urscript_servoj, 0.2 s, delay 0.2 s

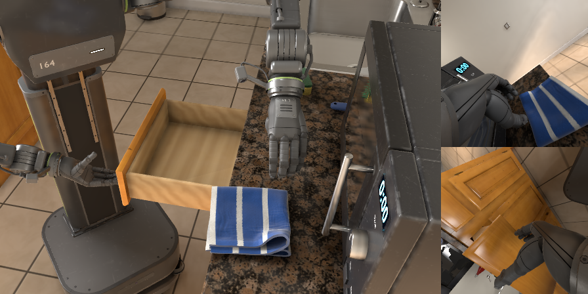R joints -25 44 -52 118 38 12 147, 238 -18 796, 51 74 44, 25 36 -90, 81, tips 13 -10 103, 18 89 104, 4 89 105, -11 90 102, -23 88 86. L joints 108 48 -111 89 98 -34 5, 634 179 1036, 17 -12 -98, -80 56 -21, 40, tips 12 -13 104, 18 -66 105, 3 -66 105, -11 -66 102, -23 -68 92. Torso joints 701. Camera 1014 -197 1545, -61 42 -67, 55 83 2
servoj([-0.4330, 0.7607, -0.8993, 2.0596, 0.6663, 0.2048, 2.5700]) # right
rq_move(0) # right
set_thumb([0.013, -0.010, 0.103]) # right
set_index([0.018, 0.089, 0.104]) # right
set_middle([0.004, 0.089, 0.105]) # right
set_ring([-0.011, 0.090, 0.102]) # right
set_little([-0.023, 0.088, 0.086]) # right
servoj([1.8814, 0.8440, -1.9351, 1.5596, 1.7107, -0.5943, 0.0904]) # left
rq_move(128) # left
set_thumb([0.012, -0.013, 0.104]) # left
set_index([0.018, -0.066, 0.105]) # left
set_middle([0.003, -0.066, 0.105]) # left
set_ring([-0.011, -0.066, 0.102]) # left
set_little([-0.023, -0.068, 0.092]) # left
set_torso([0.701])

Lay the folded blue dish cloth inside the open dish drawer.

servoj([-0.4470, 0.7622, -0.8848, 2.0797, 0.6699, 0.1906, 2.5625]) # right
set_thumb([0.013, -0.010, 0.104]) # right
set_index([0.018, 0.088, 0.105]) # right
set_middle([0.004, 0.089, 0.106]) # right
servoj([1.8121, 0.8404, -1.9680, 1.5633, 1.6454, -0.5063, 0.1194]) # left
rq_move(127) # left
set_torso([0.744])
